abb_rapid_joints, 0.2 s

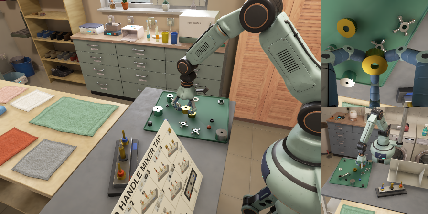R joints 17 31 103 2 41 -99, 475 -145 95, 0 0 -100, 16 99 0, 37, tips 0 -26 133, 23 13 132, -24 15 132. Torso joints 312. Base. Camera 262 685 738, 32 -75 -59, -93 -36 -5
MoveAbsJ [16.7,31.2,102.9,2.1,40.8,-99.3], vmax, fine, tool0;
g_MoveTo 37.2;
Set_thumb [0.0,-25.6,132.6];
Set_index [22.8,13.4,131.6];
Set_middle [-23.6,14.5,131.8];
Set_torso [311.9];
Set_base [0.0,0.0,0.0];

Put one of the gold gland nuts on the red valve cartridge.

MoveAbsJ [10.1,30.5,101.5,2.0,43.0,-107.5], vmax, fine, tool0;
g_MoveTo 22.4;
Set_thumb [0.0,-9.8,123.7];
Set_index [4.8,2.4,119.8];
Set_middle [-4.7,2.4,119.8];
